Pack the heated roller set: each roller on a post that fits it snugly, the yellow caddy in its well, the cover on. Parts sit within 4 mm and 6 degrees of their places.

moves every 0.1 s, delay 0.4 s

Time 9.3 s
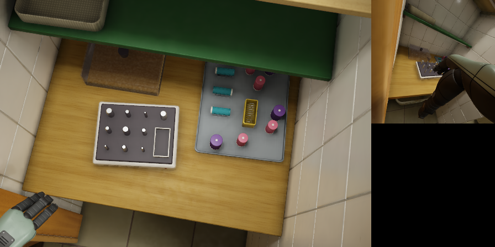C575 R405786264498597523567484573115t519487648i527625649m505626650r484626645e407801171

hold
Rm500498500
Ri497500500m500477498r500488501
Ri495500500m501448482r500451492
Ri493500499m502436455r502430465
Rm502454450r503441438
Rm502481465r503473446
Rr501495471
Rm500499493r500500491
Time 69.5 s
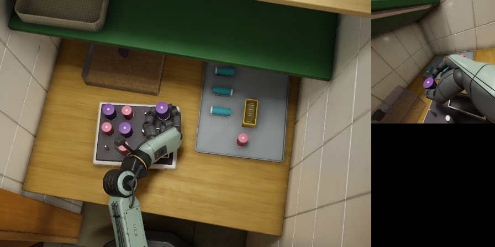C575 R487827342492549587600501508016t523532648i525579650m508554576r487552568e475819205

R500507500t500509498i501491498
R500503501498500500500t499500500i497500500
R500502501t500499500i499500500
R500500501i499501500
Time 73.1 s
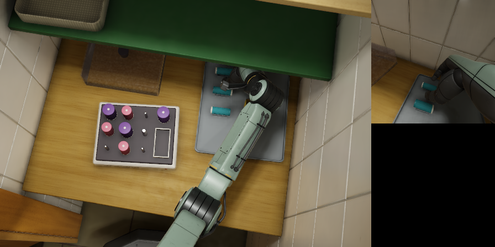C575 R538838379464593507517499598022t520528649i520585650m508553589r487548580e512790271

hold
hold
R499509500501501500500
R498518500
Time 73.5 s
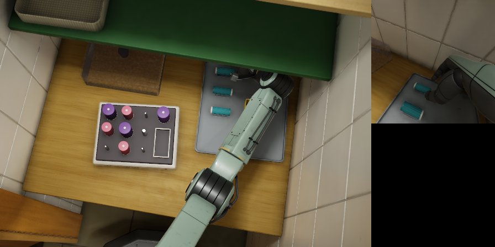C575 R543840383466594504513501599022t520528649i520585650m508553589r487548580e517781278

R496522500500501500500
R496519501t500504500i500498500
R497514500t500507500i500495500
R499508500t500507500
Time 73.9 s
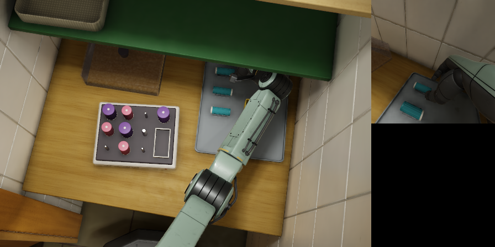C575 R542844383466594505514500599022t520528649i520585650m508553589r487548580e516782277

Rt500506500i500495500
Rt500505500i501495500
Rt500505500i501495500
Rt500500499i501495500
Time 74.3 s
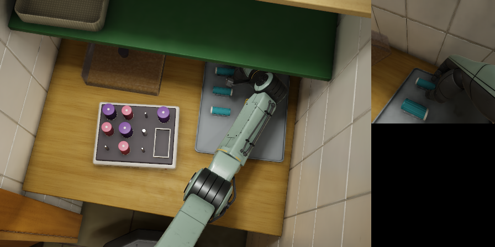C575 R541851383466594505514500599014t520534649i520581650m508553589r487548580e516782278

Ri500495500
Rt500507498i500496499
Rt501515497i501491497m500500497r500500497
Rt501521494i502485494m501500496r500500496
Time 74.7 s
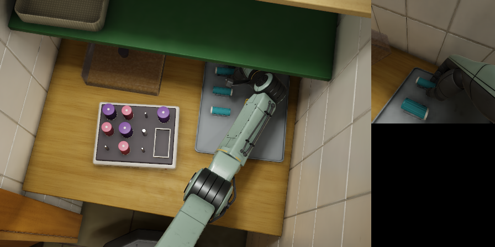C575 R541850383466594505514500599009t520537649i521576650m507553589r487548580e516782278

Rt502520494i503483494
R500499500m500500496r500500496
R498491497500500498500m500500496
R497483492500500496500m500500496r500500497
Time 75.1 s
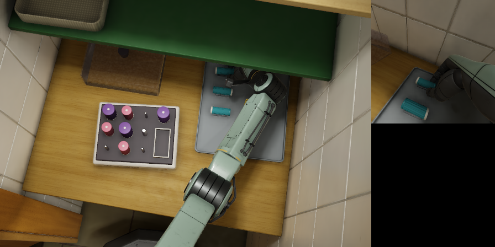C575 R541851383466594505514500599006t520538649i521575650m508553587r487548577e516782278

R493481488500499493500m500500496r500501497
R490484487501498490500
R489487486501497489500m500500497r500501497
R484488486500496487500m500500497r500501497
